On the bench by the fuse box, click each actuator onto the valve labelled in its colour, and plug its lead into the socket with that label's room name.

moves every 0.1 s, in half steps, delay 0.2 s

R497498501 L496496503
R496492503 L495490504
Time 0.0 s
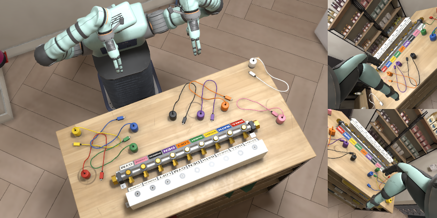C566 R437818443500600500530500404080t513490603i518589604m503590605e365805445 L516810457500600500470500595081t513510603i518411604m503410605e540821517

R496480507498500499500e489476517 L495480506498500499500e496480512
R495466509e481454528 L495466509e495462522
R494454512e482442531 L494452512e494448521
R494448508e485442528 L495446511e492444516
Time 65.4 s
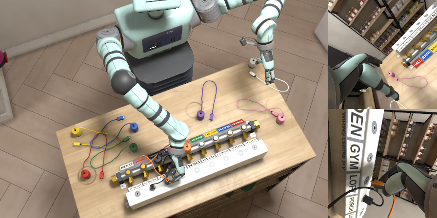C566 R489855327439561450564501423005t514526604i514550606m505538552e450786402 L587822429499600500463500593081t513510603i518411604m503410605e604793519

R498512504493500505500
R498510502
R496508501
R496504501
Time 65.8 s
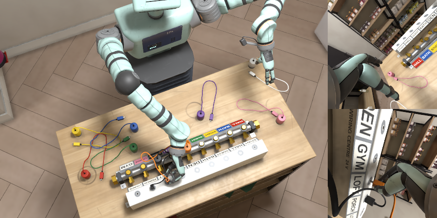C566 R489859327436555447564499423005t514526604i514550606m505538552e453788402 L587822429499600500463500593081t513510603i518411604m503410605e604793519

hold
Rt501512497i502488496
Rt501514496i502486495
Rt501516495i502484493
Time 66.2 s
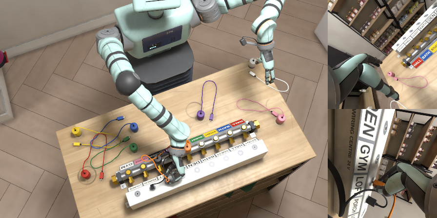C566 R489859327436555447564499423004t513526604i514550606m505538552e453789402 L587822429500600500463500593081t513510603i518411604m503410605e604793519

Rt501518494i502482492
R496500501500500498500t502520493i504479491
R496498500506502485500t502519493i504481492
R494496499514502471500t502520492i504480491
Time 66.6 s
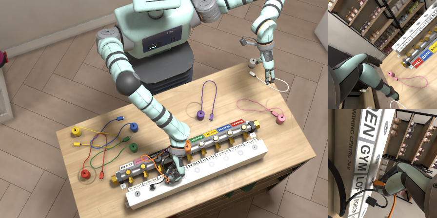C566 R489859327436556447564499423004t513527604i513549605m505538552e453789402 L587822429499600500463500593081t513510603i518411604m503410605e604793519

R492496499518502470500
R492498497520504472500
R494498497520504472500i504479491
R494498499520502472500
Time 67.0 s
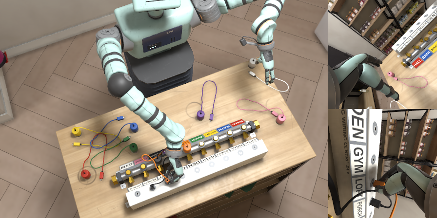C566 R489859327447571454562496422003t512528604i513549605m505538552e446788400 L586822429499600500463500593081t513510603i518411604m503410605e604793519

R494500499519502474500
R494500499519502476500
R496504501510500483500
R496508503499500490500
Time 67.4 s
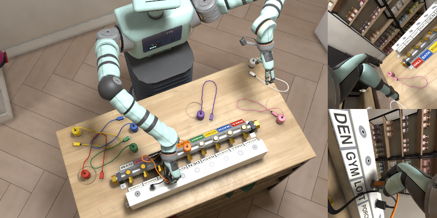C566 R489860327463587468559495419003t510528604i513550606m505538552e436789397 L586822429499600500463500593081t513510603i518411604m503410605e604793519

R500512504
R500516504498500498500
R498518502498500498500
R496516500498500498500
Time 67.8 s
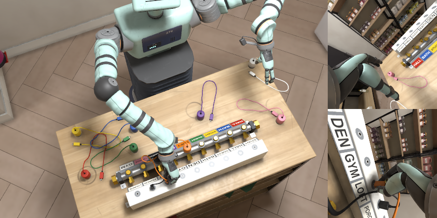C566 R489861327467589467559492420003t509529603i513550606m505538552e434789397 L586822429500600500463500593081t513510603i518411604m503410605e604793519

hold
hold
hold
R496506498505500505500
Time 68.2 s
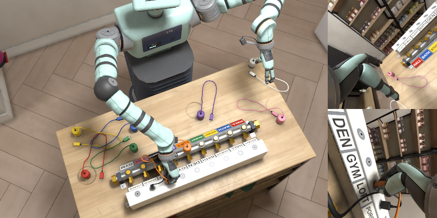C566 R489861327468588465559489420003t508529603i513550606m505538552e434790397 L586822430500600500463500593081t513510603i518411604m503410605e604793519

R496496498511500507500
R496494498
R496494500
R496494501
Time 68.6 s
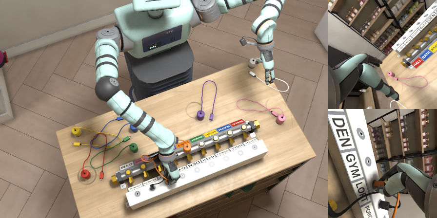C566 R489861327466589469559495419003t510528604i513549606m505538552e435790397 L587823429499600500463500593081t513510603i518411604m503410605e604793519

hold
Rt504515496i503485494
Rt503510498i502490497
hold
R498500504t502505498i500495498m500500502
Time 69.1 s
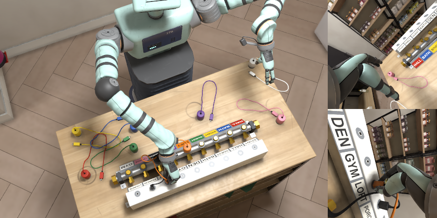C566 R489860326465589470559495419004t511526604i514549606m505538552e435789397 L587822429500600500463500593081t513510603i518411604m503410605e604793519

R498502504t501497499i499505499m500499503
R498502502t501491500i499511499m500499506
R498500502t501491501i499512500
R501492504
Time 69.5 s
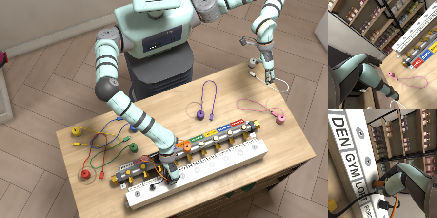C566 R489861327465589470559495419009t512523604i513554605m505537556e435789397 L586822429500600500463500593081t513510603i518411604m503410605e604793519

R505484507t501497500i500503500m500500502
R511472511m500500504
R518462518
R524456521
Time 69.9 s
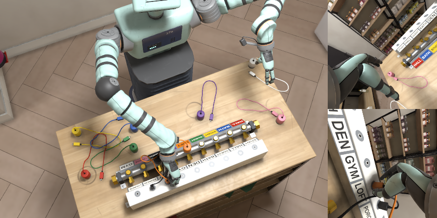C566 R490858328465589470559495419019t513517605i513562605m505537560e435788398 L586822429500600500463500593081t513510603i518411604m503410605e604793519

R524454521
R518462518
R512474514
R505486507
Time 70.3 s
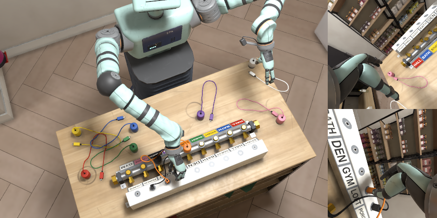C566 R496849332465589470559495419019t513517604i513562605m505537562e438783400 L587822429499600500463500593081t513510603i518411604m503410605e604793519

R500494502
hold
hold
hold
Rt500497501i500504501m500500504
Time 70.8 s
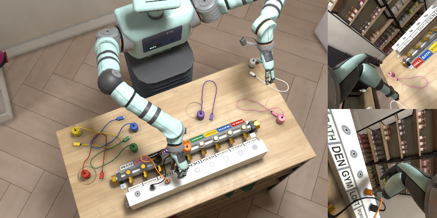C566 R497848332465589470559495419019t513517604i513562605m505537562e438782401 L586822429499600500463500593081t513510603i518411604m503410605e604793519

Rt500489502i502512502m499504519
Rt500480500i504522500m499524536
Rt500477498i505521498m499544536
Rt500482497i505514498m500544523
Rt500490498i504508498m502532507
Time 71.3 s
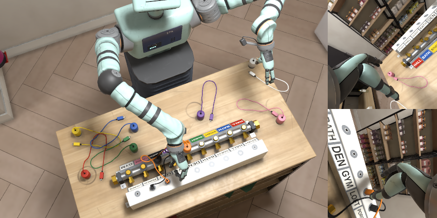C566 R497848332465589470559495419057t513499605i516582606m504556598e438782401 L587822429499600500463500593081t513510603i518411604m503410605e604793519

Ri502503499m501516501
hold
hold
R505486525502498498500t500502501i500499500m500497500
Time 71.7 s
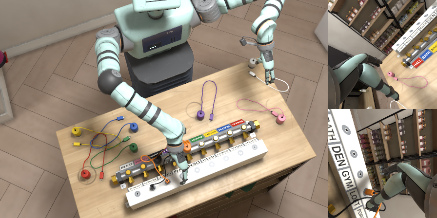C566 R497848332465589470559495419080t513490603i520586605m505589606e438782401 L587822429499600500463500593081t513510603i518411604m503410605e604793519

R514478548505498495500t500508501i500494500m500491500
R522478569507498491500t500511501i500491500m500489500
R528482582509496491500t500507502i501497500m500501500
R531492589511494489500t500506502i500502500m501500500
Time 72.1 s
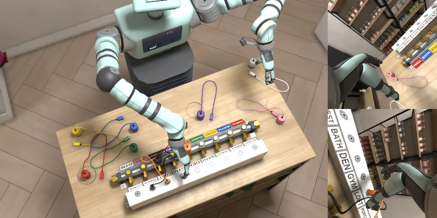C566 R500845342469591472560496420073t513495604i519579606m505582606e437778403 L586822429499600500463500593081t513510603i518411604m503410605e604793519

R533502593514492486500t500497500i500501500m500498500
R531510593514492486500t500498498i500499499m500496499
R531514593516492486500m500496499
R533516593516492486500t500501499i500498499m500496500
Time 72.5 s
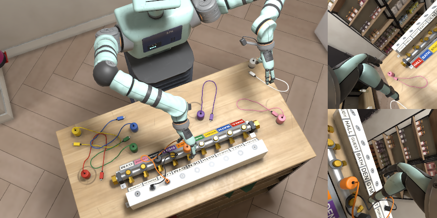C566 R508845361479595478564497423069t513498605i520579606m505580605e435774406 L587822429499600500463500593081t513510603i518411604m503410605e604793519

R533520593516494488500t500504500i500498500
R531524591516494488500t500508501i500496500m500496500
R531526591514492488500t500503500i500499500m500499500
R531530589514492488500t500505500i500497500m500498500
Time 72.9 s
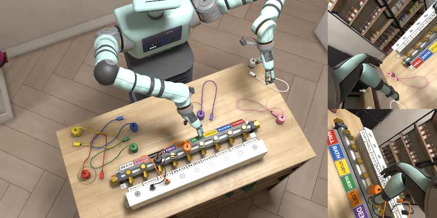C566 R515850379488598487567499426064t513500604i520577605m505576605e436774406 L586822429499600500463500593081t513510603i518411604m503410605e604793519

R530534584516494488500t500499500i500501500m500501500
R525538576513496490500
R520540565509496493500
R516536548
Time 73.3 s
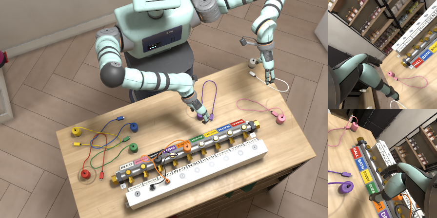C566 R523857398497600497571500429058t513504605i520575605m505575605e441777405 L587822429499600500463500593081t513510603i518411604m503410605e604793519

R510528532502498496500
R504516519
hold
hold
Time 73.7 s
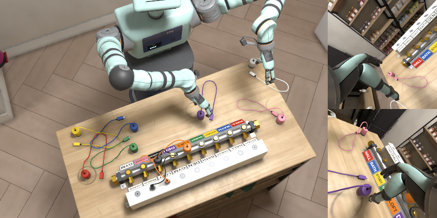C566 R526865408500600500572500430061t513502605i520576605m505576605e449782404 L587822429499600500463500593081t513510603i518411604m503410605e604793519

hold
hold
R498516502t500501500i500497500m500497500
R498534502t500503500i500495500m500495500
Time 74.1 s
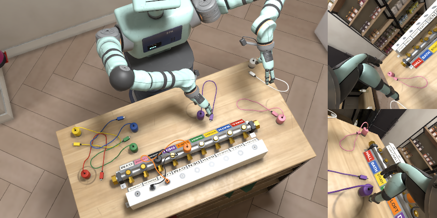C566 R526865408500600500572500430061t513502605i520576605m505576605e449782404 L586822429500600500463500593081t513510603i518411604m503410605e604793519

R496546500i500495500m500495500
R496550500500500502500t500503500i500495500m500495500
R496550500t500503500i500495500m500495500
R498544502t500503500i500495500m500495500
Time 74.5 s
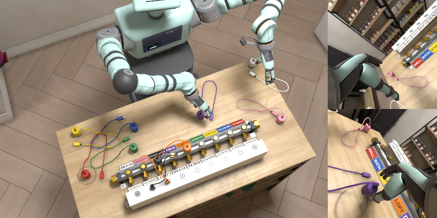C566 R526875408500600500572501430053t513505605i520571605m505571605e452788402 L587822429499600500463500593081t513510603i518411604m503410605e604793519

R496532501t500503500i500495500m500495500
R496520501t500503500i500495500m500495500
R498510502t500503500i500495500m500495500
Rt500503500i500495500m500495500
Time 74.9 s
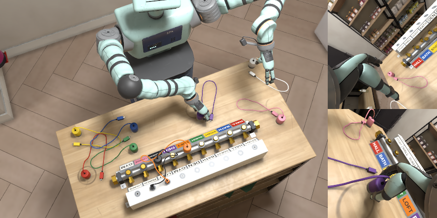C566 R526883408499600500572501430043t513508605i520564605m505564605e455794401 L587822429499600500463500593081t513510603i518411604m503410605e604793519

Rt500504500i500495500m500495500
Rt500505500i500495500m500495500
Rt500505500i500495500m500495500
Rt500505500i500495500m500495500
